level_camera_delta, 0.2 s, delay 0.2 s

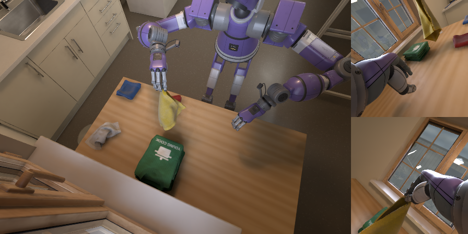R -99 604 429, 1 77 -64, 1 -64 -77, 0, tips 15 41 125, 22 51 126, 3 51 126, -13 47 122. L 241 839 363, -25 96 -14, 83 29 48, 30, tips 15 -24 124, 21 -69 126, 4 -69 125, -12 -70 121. Base. Camera 1816, -7 90 44, 100 8 0

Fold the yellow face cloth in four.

R550500483500489499500t507546471i496472485m502486492r500500500 L501497497497505504499t500500500i500500500m500500500r500500500
